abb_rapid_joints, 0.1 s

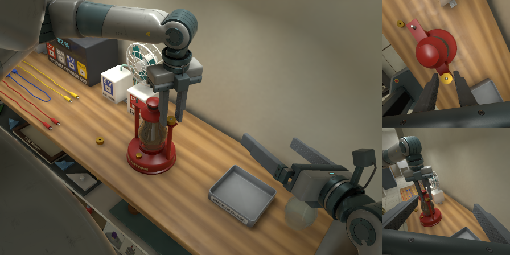R joints 31 41 -26 128 -105 50 8, 571 -69 314, 42 87 -24, 82 -48 -30, 128. L joints 81 43 -79 109 -95 97 134, 579 217 195, 0 0 -100, 93 -36 0, 35. Torso joints 772. Camera 44 -220 793, 61 42 -67, 64 -76 11
T_ROB_R: MoveAbsJ [31.4,40.8,-26.2,128.3,-104.7,49.7,7.7], vmax, fine, tool0;
T_ROB_R: g_MoveTo 128.0;
T_ROB_L: MoveAbsJ [80.8,42.6,-79.0,108.5,-95.2,96.7,133.7], vmax, fine, tool0;
T_ROB_L: g_MoveTo 34.9;
Set_torso [772.0];

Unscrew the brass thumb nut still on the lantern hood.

T_ROB_L: MoveAbsJ [81.5,42.8,-79.9,108.4,-94.6,95.8,99.5], vmax, fine, tool0;
